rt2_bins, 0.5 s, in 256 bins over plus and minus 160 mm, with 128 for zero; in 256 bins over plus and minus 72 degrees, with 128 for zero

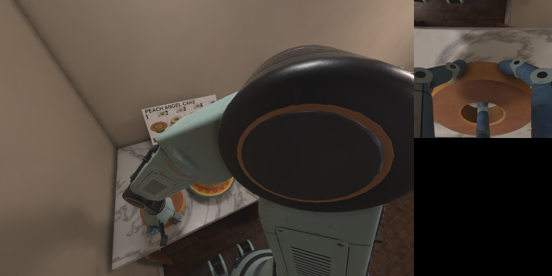R 254 261 72, 0 0 -100, 48 88 0, 52, tips 0 -33 146, 28 16 145, -31 18 146. Base. Camera 50 179 650, 67 -27 -69, -38 -93 0

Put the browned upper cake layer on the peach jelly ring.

0 142 73 202 128 128 127 190 128 128 128 128 128 128 128 127 128 128 128 128
